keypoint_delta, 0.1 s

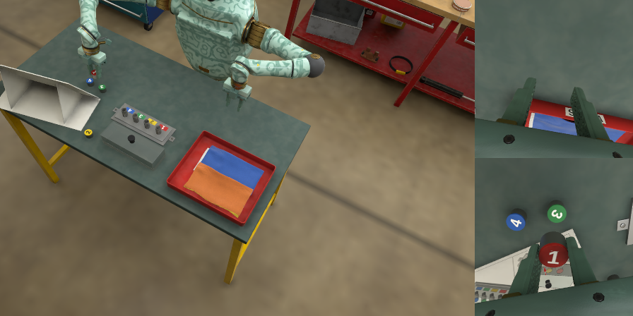R -520 1308 1196, -8 99 -15, 89 0 -46, 31. L 100 1293 1047, -8 99 -13, 89 1 -45, 44. Base. Camera 2271, 8 85 52, 100 -9 0

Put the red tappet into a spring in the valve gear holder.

R532501481506499496496499502 L500500500 B500500500
